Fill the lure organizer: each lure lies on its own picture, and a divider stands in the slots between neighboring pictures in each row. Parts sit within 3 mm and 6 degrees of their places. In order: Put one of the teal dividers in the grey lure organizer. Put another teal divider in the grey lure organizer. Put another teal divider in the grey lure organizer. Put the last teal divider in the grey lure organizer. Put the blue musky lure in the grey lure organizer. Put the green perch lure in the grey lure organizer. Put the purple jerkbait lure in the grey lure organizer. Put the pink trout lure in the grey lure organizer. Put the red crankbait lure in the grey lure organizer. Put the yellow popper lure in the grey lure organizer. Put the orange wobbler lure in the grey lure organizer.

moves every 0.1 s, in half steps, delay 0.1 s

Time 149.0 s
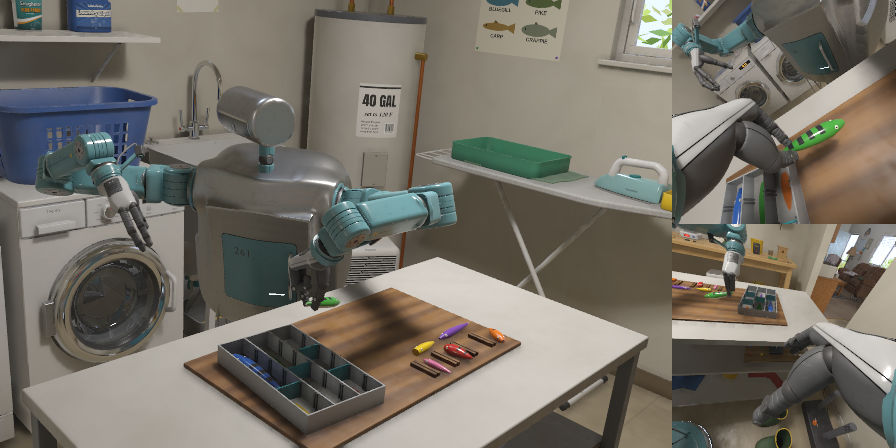C517 R405626617545588512526500403096t515488623i521606624m504606625e333615685 L496640570506599508583499444001t515467624i516445626m506456563e558596602

L488500445493436504500
L488500445493436502500e515490512
L488500447494436500500
L486500446492438500500
L486502446492438500500
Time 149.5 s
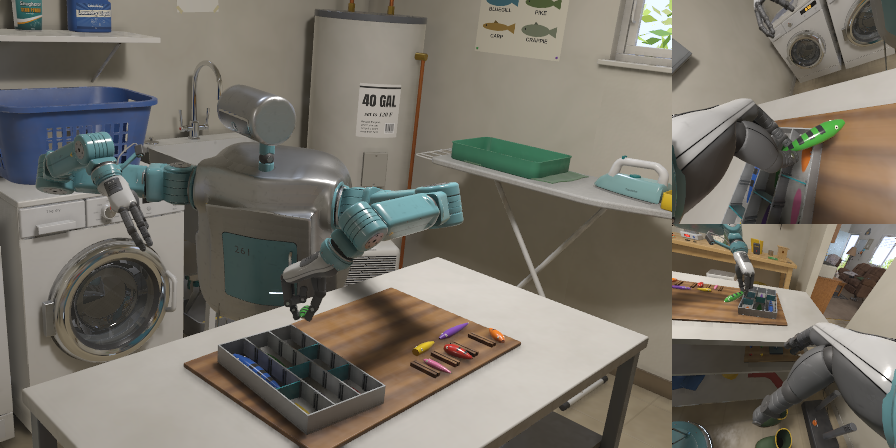C517 R405626617545588512526500403096t515488623i521606624m504606625e333615685 L492640555501600505600499500001t515467624i516445626m506456563e561595604

L486498444492438500500e494472509
L487498449494438498500e488474505
L487498455494446498500e485482500
L490500462494454498500e486486498
L491500471496466499500e485490496
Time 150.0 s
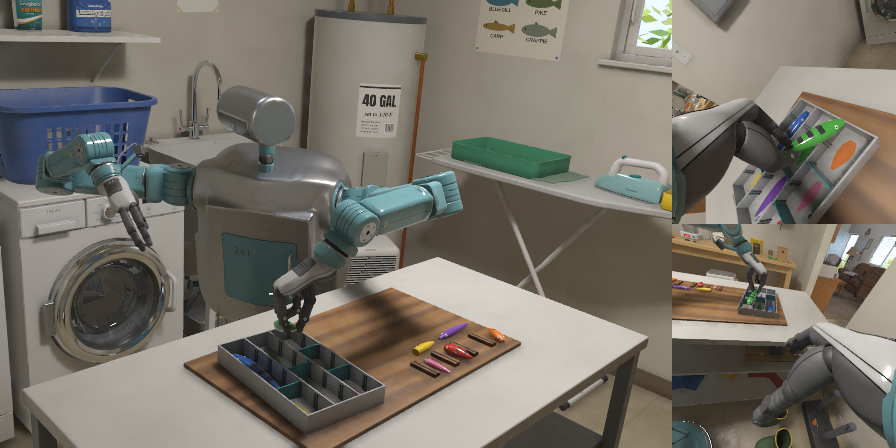C517 R405626617545588512526500403096t515488623i521606624m504606625e333615684 L489640541501600499586500550001t515467624i516445626m506456563e558589605

L495500480498476499500e490496497
L497502489499486498500e495502496
Le498500499
L499498502500500500500
hold
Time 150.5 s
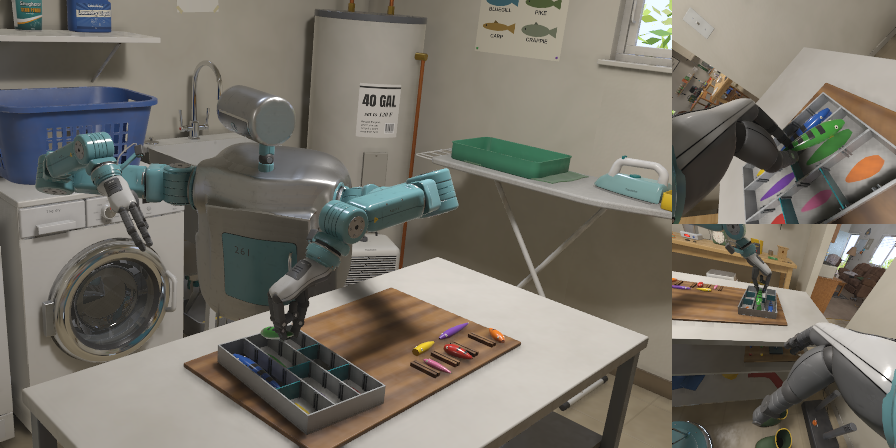C517 R405626617545588512526500403096t515488623i521606624m504606625e333615684 L488640538502600498578499563001t515467624i516445626m506456563e556589604

hold
L502514501501496502500
L502528499502490507500
L502536499503492505500
L500532500501496502500
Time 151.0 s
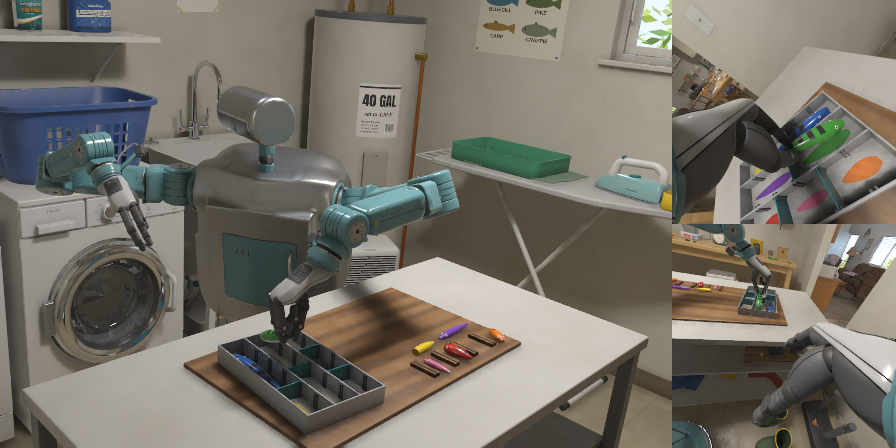C517 R405626617545588512526500403096t515488623i521606624m504606625e333615684 L488645538499600500575501566001t515467624i516445626m506456563e558591604

L499528502
L500524500
L502520501
L500516500
hold
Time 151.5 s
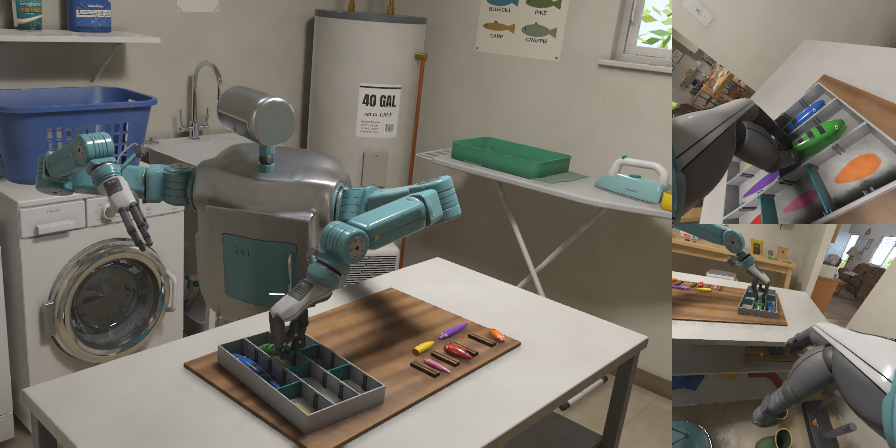C517 R405626617545588512526500403096t515488623i521606624m504606625e333615684 L488651538499600500574501567001t515467624i516445626m506456563e558593603

hold
hold
Lt501495499i501505498
Lt499500500i500501500
Lt500501500i500499500
Lt500502500i500498500
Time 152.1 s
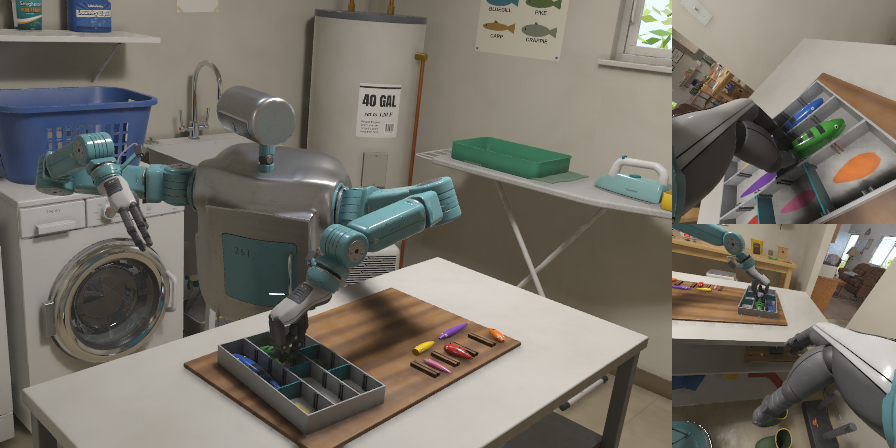C517 R405626617545588512526500403096t515488623i521606624m504606625e333615684 L488651538499600500574501567003t515468624i516443626m506456563e558594603

Lt501502500i500498500
Lt500503500i499497500
Lt500505500i499493500m500500503
Lt500503500i499494499m500501504
Lt501500500m500502505
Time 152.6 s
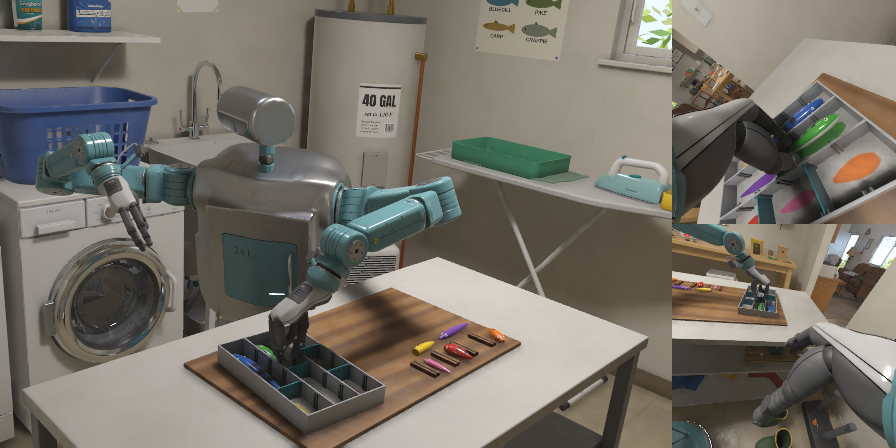C517 R405626617545588512526500403096t515488623i521606624m504606625e333615684 L488651538499600500574501567009t515472624i515439626m506456564e558593603

Lm500500506
L500498500t500499500
L500492500m500500503
L499478498m500500502
L495462496m500500502
